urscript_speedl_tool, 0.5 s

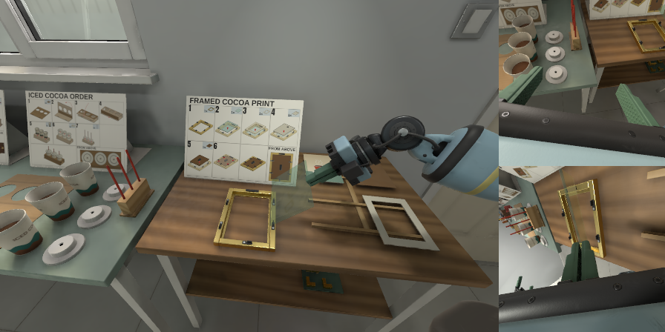R 162 325 389, -73 67 10, 67 74 -6, 2. L -422 235 109, 22 56 80, 91 18 -37, 110. Base. Camera 472, 0 58 81, 100 0 0

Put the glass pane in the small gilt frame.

speedl(in_tool([-0.039, -0.127, 0.161, -0.06, 0.04, -0.04]), a=5) # right
rq_move(255) # right
speedl(in_tool([0.000, 0.000, 0.000, 0.00, 0.00, 0.00]), a=5) # left
rq_move(0) # left
set_base([0.000, 0.000, 0.000])
